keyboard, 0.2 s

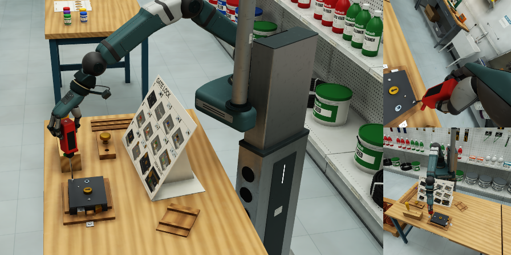R -366 848 1476, -4 99 11, -79 3 -62, 36, tips 14 20 124, 24 71 125, 6 72 126. Base. Camera 1080, 2 48 87, 100 -3 0

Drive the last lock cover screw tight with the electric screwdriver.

> s2 x15
